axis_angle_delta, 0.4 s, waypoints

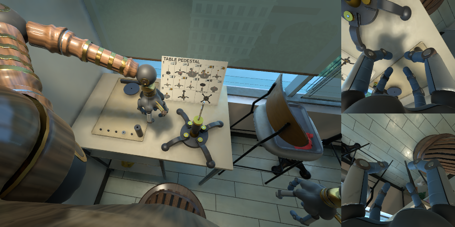R 304 -499 933, 0 0 -100, 0 100 0, 80, tips 0 -50 179, 50 0 179, 0 50 179, -50 0 179. L 489 247 1031, 0 0 -100, -98 -17 0, 53, tips 0 36 178, 34 0 178, 0 -36 177, -34 0 178. Base. Camera 102 21 1708, 52 17 -84, 31 -95 0

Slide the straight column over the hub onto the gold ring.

right position: 0.0 -0.1 0.0; rotation: -0.78 -0.62 -0.08 0.1; gripper: 7.9; thumb: 0.0 0.0 0.0; index: 0.0 0.0 0.0; middle: 0.0 0.0 0.0; ring: 0.0 0.0 0.0
left position: -6.8 7.3 -1.0; rotation: 0.95 -0.17 0.25 0.3; gripper: 5.1; thumb: 0.0 -0.1 0.0; index: -0.2 0.0 0.0; middle: 0.0 0.3 0.1; ring: 0.2 0.0 0.0
base: 0.0 0.0 0.0
